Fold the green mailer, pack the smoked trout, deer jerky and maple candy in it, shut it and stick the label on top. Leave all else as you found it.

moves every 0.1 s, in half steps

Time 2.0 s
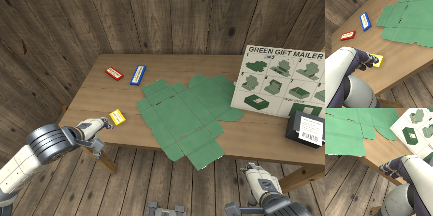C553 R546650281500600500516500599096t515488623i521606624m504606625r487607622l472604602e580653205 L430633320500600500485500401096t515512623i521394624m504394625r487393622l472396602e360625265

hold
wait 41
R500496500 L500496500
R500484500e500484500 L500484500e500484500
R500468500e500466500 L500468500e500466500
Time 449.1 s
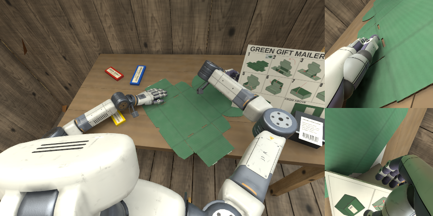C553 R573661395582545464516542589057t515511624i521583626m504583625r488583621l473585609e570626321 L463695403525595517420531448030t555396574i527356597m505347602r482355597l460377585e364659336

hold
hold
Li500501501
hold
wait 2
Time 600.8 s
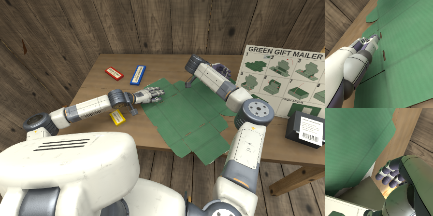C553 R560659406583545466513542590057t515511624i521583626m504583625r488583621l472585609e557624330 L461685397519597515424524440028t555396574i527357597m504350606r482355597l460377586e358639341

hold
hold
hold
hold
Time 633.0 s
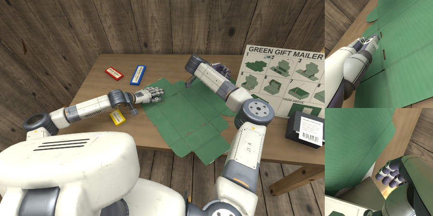C553 R560659406583545466513542590057t515511624i521583626m504583625r488583621l472585609e557624330 L461685397519597516424524440029t555396574i527357597m505347602r483355598l460377586e358639341

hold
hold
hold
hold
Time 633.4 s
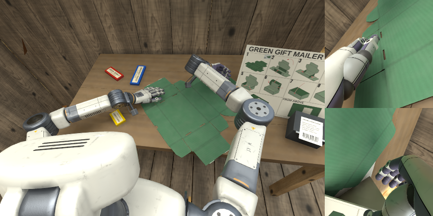C553 R560659406583545466513542590057t515511624i521583626m504583625r488583621l472585609e557624330 L461685397519597516424524440029t555396574i527357597m505347602r483355598l460377586e358639341

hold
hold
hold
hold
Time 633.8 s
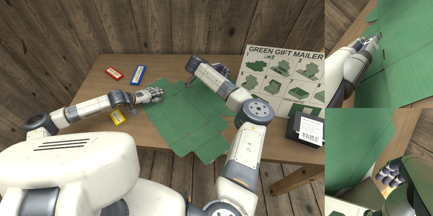C553 R560659406583545466513542590057t515511624i521583626m504583625r488583621l472585609e557624330 L461685397519597516424524440029t555396574i527357597m505347602r483355598l460377586e358639341

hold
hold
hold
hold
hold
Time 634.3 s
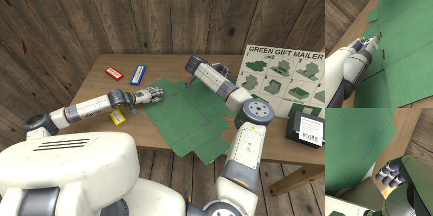C553 R560659406583545466513542590057t515511624i521583626m504583625r488583621l472585609e557624330 L461685397519597516424524440029t555396574i527357597m505347602r483355598l460377586e358639341

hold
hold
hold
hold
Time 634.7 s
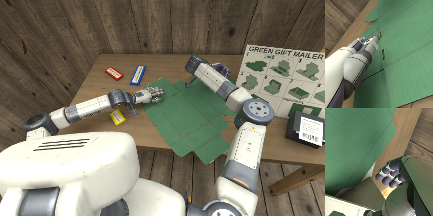C553 R560659406583545466513542590057t515511624i521583626m504583625r488583621l472585609e557624330 L461685397519597516424524440029t555396574i527357597m505347602r483355598l460377586e358639341

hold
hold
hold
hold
L504510528498512499500
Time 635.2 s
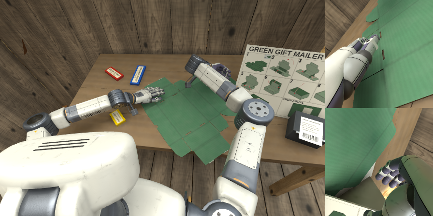C553 R560659406583545466513542590057t515511624i521583626m504583625r488583621l472585609e557624330 L461685397519597516424524440029t555396574i527357597m505347602r483355598l460377586e358639341

L507522556500522500500
L506534551500518500500
L504542524500508500500
L500548504
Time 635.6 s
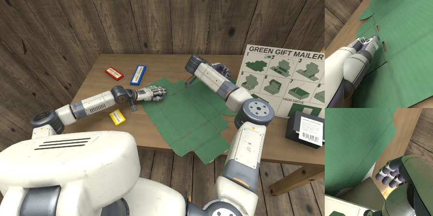C553 R560659406583545466513542590057t515511624i521583626m504583625r488583621l472585609e557624330 L462693406521597513417524449030t555396574i527357597m505346601r483355598l460377586e363640344

L499542497
L496532491499496502500i500501501m499502502
L496524481498494503500i500501502m499504504
L493520470497490505500i500501502m500504505r500503504
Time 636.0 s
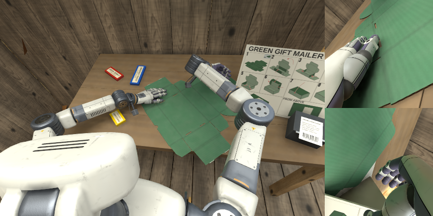C553 R560659406583545466513542590057t515511624i521583626m504583625r488583621l472585609e557624330 L462695404523596515419527448033t555396574i526353593m504342596r482352594l460377585e362643343

L493518462494486506500i500503504m500504505r500504505
L493516462494486506500i501504505m500505506
L495510471494490506500i501505506m500506508r501506507l500500499e491504492
L496490481i501506507r501507508e493488500
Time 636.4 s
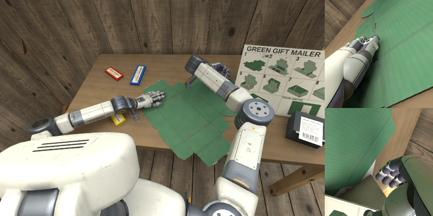C553 R560659406583545466513542590057t515511624i521583626m504583625r488583621l472585609e557624330 L461695398522596517424528441033t555396574i526353593m504342596r482352594l460377585e359645340

L496468491i501506507m501506508r501506507l500500499e496476507
L498452496i501505506m501508509r501505506l500500501e497472508
L500444500r500501501l500500501e497470508
L500462500i500498498m500499499r500498498e499478506
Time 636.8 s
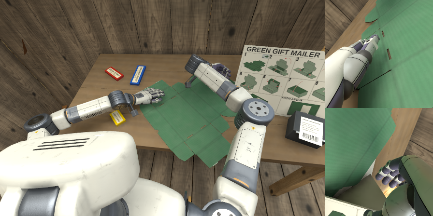C553 R560659406583545466513542590057t515511624i521583626m504583625r488583621l472585609e557624330 L461686397519597515424525440026t555396574i527360601m505351607r483358601l460377585e358641341

L500484500m500496496r500497496e501492503
Li500497497m500496496e500498500
L500500500
hold
